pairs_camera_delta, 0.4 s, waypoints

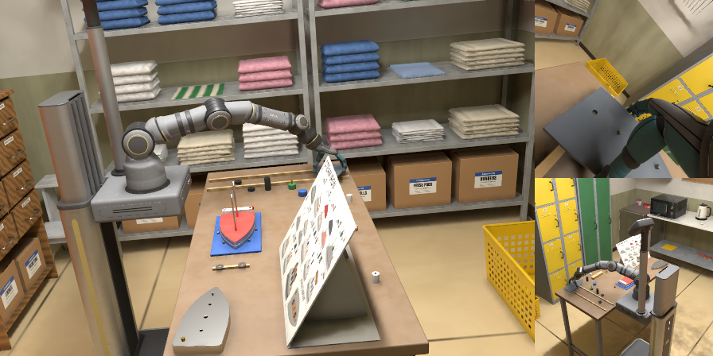R 230 -30 1966, 9 93 36, 100 -9 -2, 81, tips 13 -17 100, 18 94 101, 3 92 104. Base. Camera 728, -9 -93 -36

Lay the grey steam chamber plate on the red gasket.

position x=-25 y=-45 z=-44 rotation rx=+0.0 ry=+0.0 rz=-0.2 thumb thumb_x=+0 thumb_y=+8 thumb_z=+3 index index_x=+0 index_y=-7 index_z=+3 middle middle_x=+0 middle_y=-5 middle_z=+1 | base forward=+0 left=+0 turn_left=+0.0
